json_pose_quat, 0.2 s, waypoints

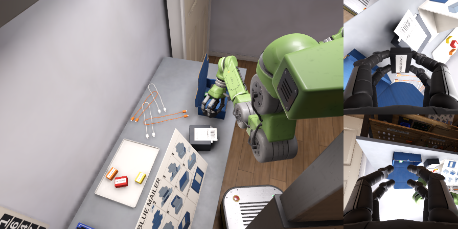R 563 -135 257, 8 74 -67, -99 11 0, 28, tips 18 -22 146, 18 22 146, -18 22 146, -18 -22 146. L 385 309 140, -36 33 -87, -46 75 47, 38, tips 18 27 146, 18 -28 146, -18 -27 146, -18 27 146. Base. Camera -308 451 1036, 61 5 -79, -3 -100 -9
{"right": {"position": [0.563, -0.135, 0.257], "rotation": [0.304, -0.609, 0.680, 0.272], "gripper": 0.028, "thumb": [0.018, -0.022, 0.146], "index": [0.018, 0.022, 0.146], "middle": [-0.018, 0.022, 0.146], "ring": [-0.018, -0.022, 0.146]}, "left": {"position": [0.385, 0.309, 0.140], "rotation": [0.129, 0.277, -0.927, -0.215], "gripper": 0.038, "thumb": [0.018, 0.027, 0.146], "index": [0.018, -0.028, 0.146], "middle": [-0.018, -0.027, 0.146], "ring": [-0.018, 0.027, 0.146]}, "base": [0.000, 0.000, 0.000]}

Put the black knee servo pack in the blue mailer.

{"right": {"position": [0.563, -0.134, 0.257], "rotation": [0.302, -0.609, 0.681, 0.273], "thumb": [0.019, -0.022, 0.146], "index": [0.018, 0.023, 0.146], "ring": [-0.018, -0.022, 0.147]}, "left": {"position": [0.479, 0.285, 0.128], "rotation": [0.009, 0.468, -0.870, -0.151], "gripper": 0.024, "thumb": [0.018, 0.011, 0.141], "index": [0.018, -0.004, 0.138], "middle": [-0.018, -0.004, 0.138], "ring": [-0.018, 0.004, 0.138]}, "base": [0.000, 0.001, -0.001]}
